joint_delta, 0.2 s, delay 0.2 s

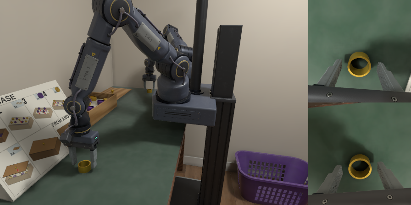R joints 58 49 11 78 -32 41 -120, 381 -583 32, 0 -1 -100, -100 -2 0, 67. L joints 51 40 1 104 -35 24 -108, 317 491 30, 0 0 -100, 100 2 0, 67. Torso joints 584. Base. Camera -73 1022 464, 23 -92 -32, -97 -25 2

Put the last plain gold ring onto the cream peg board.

R501514497495497491501500 L499516494494495488505500 B500500500
